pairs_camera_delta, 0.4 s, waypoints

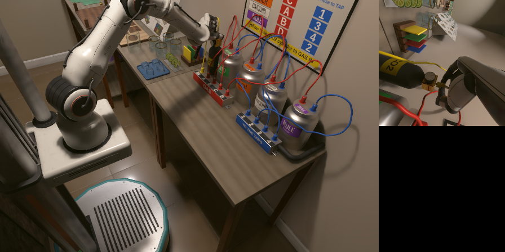R 166 -507 1354, 78 -8 62, -50 -67 55, 1, tips 23 50 153, 26 82 156, 9 64 89, -14 61 79, -31 60 72. Base. Camera 866, 2 -69 -72

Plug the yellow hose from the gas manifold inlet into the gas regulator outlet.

position x=+1 y=+14 z=+10 rotation rx=-0.3 ry=+0.0 rz=+0.1 grip=-1 thumb thumb_x=+5 thumb_y=+14 thumb_z=-6 index index_x=+3 index_y=-14 index_z=-6 middle middle_x=+0 middle_y=+0 middle_z=+0 ring ring_x=+0 ring_y=+0 ring_z=+0 little little_x=+1 little_y=-1 little_z=+1 | base forward=+0 left=+0 turn_left=+0.0
